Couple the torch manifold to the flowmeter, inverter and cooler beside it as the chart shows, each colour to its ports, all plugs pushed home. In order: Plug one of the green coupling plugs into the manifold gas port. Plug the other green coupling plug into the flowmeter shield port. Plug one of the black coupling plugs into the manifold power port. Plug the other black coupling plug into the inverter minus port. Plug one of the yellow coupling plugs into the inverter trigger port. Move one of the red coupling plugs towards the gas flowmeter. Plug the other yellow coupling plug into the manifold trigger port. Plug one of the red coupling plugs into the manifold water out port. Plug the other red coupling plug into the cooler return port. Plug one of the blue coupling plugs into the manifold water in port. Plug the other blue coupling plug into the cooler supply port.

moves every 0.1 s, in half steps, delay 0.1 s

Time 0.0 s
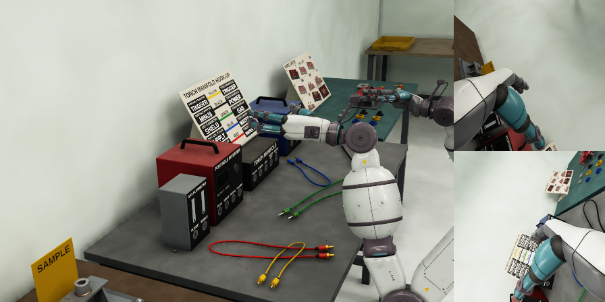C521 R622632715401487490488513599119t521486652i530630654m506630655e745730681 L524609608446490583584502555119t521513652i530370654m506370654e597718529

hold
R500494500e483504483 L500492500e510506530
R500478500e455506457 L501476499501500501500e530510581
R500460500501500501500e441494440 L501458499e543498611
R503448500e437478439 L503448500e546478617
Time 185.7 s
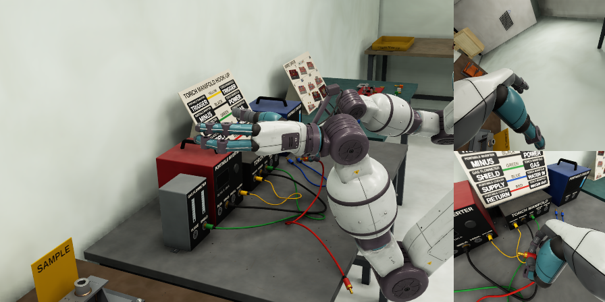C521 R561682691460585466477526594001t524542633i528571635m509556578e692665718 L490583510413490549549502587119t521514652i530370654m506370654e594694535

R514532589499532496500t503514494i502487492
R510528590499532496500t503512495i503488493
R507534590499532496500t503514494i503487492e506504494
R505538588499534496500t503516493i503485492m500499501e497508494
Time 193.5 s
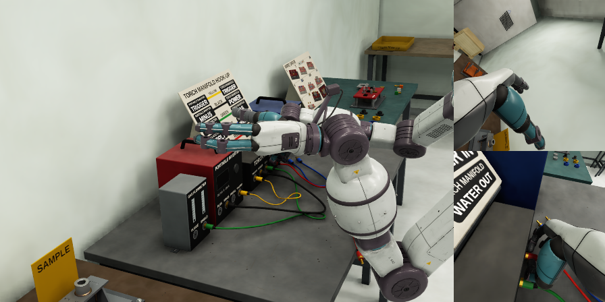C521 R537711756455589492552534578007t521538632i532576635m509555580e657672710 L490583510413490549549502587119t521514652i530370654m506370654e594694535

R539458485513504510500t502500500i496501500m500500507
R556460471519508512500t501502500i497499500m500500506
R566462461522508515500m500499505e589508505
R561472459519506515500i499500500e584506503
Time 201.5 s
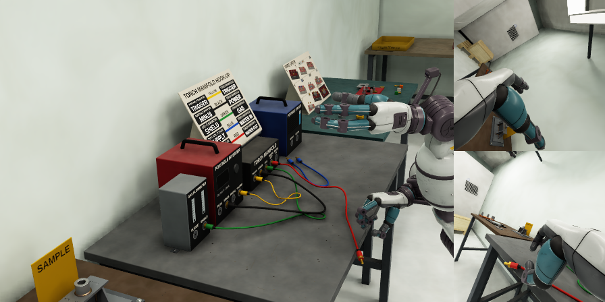C521 R593708608443573462426434484014t524534633i526583635m509554593e706687731 L549583532410490542542502591119t521514652i530370654m506370654e651694565

hold
R496510487
R491522475
R485530466501498501500
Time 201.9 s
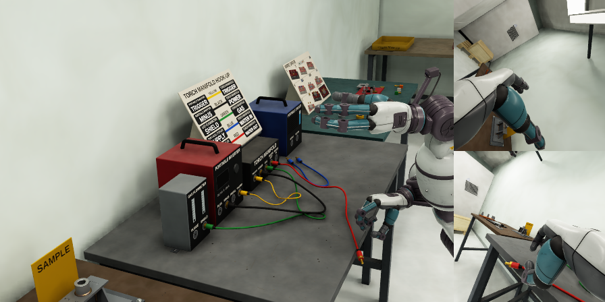C521 R592709607443573462426434484014t524534633i526583635m509554593e705688730 L549583532410490542542502591119t521514652i530370654m506370654e651694565

R481534465
R478536471501498501500
R478536476e487516471
R478530485
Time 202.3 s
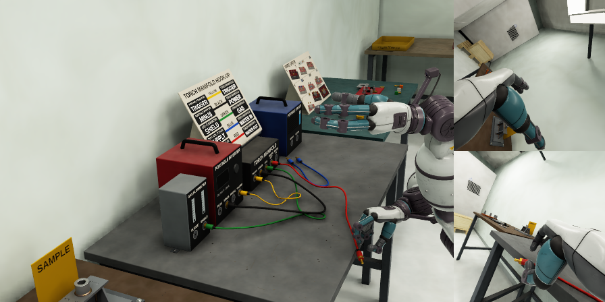C521 R588717600443573462427434482014t524534633i526583635m509554593e704693722 L549583532410490542542502591119t521514652i530370654m506370654e651694565

R479526493501500501500
R483520497
R489514500500498500500
R493508502
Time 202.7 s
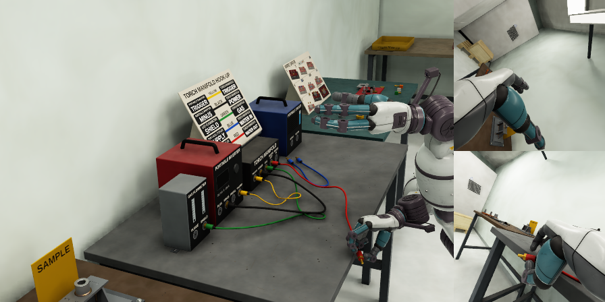C521 R584722598443573462428433482014t524534633i526583635m509554593e702695717 L549583532410490542542502591119t521514652i530370654m506370654e651694565

hold
hold
hold
hold
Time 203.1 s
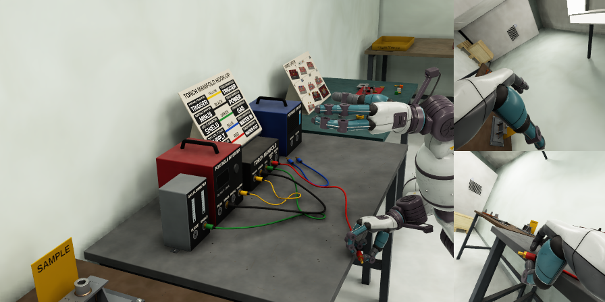C521 R583723598443573462428433481014t524534633i526583635m509554593e701695717 L549583532410490542542502591119t521514652i530370654m506370654e651694565

R500500497t500502500i500498500
R501500496t500505500i500495500
hold
Ri500495500
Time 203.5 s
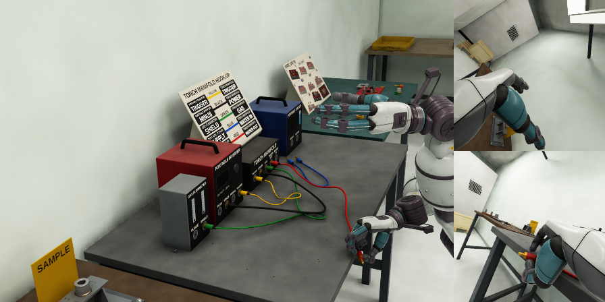C521 R583723598443573462428434481010t524537633i526580635m509554593e701696717 L549583532410490542542502591119t521514652i530370654m506370654e651694565

Ri500495500
Rt500501500i500495500
Rt500502500i500495500
Rt501500500i500495500
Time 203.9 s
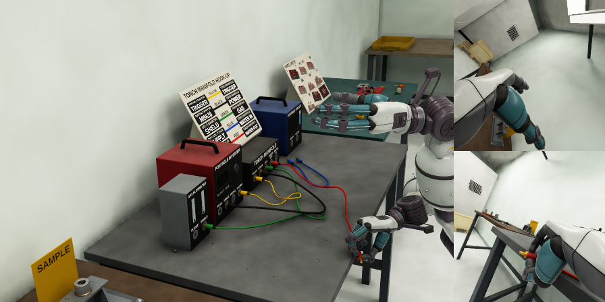C521 R583723598443573462428434481005t524539634i527574635m509554593e701696717 L549583532410490542542502591119t521514652i530370654m506370654e651694565

Ri500499499
Rt501505498i501496498m500500498
Rt501510496i502493496m500499496
R499496499t501512495i502490495
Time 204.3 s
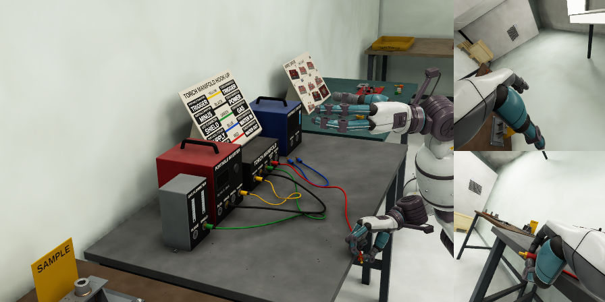C521 R583723598443573462428434481003t524539633i527572635m509554592e701696717 L549583532410490542542502591119t521514652i530370654m506370654e651694565

R499490499m500500496
R500480500t501512496i501489495m500500496
R500468503i502489495m500500496
R497450511m500500496e476476527
